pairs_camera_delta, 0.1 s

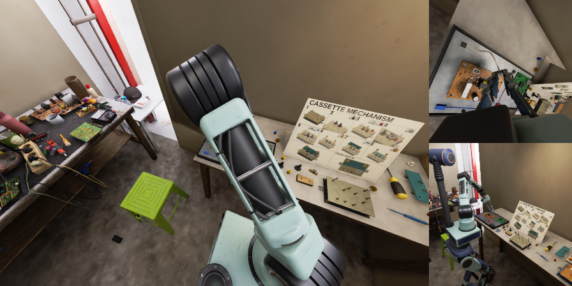R 85 -74 761, 49 43 76, 78 -60 -16, 15. Base. Camera 1463, 0 -60 -80

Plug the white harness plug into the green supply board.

position x=-22 y=+3 z=-9 rotation rx=+18.5 ry=+1.2 rz=+16.6 grip=-15 | base forward=+0 left=+0 turn_left=+0.0
